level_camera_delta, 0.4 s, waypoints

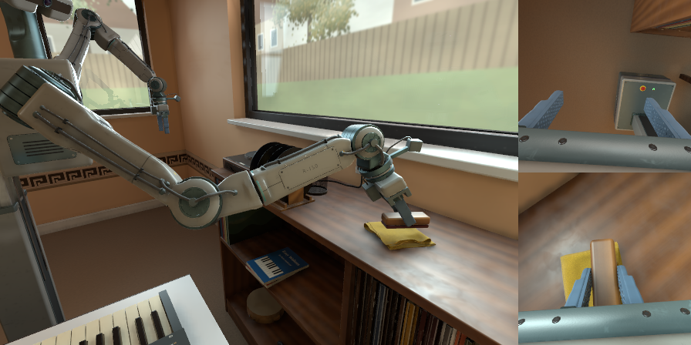R 324 288 554, 53 84 -1, -3 0 -100, 33. L -472 173 1307, 0 100 0, 53 0 -85, 110. Camera 355, -1 30 95, 100 3 0

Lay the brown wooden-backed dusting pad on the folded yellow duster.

R501523520500486500495 L500500500500500500500
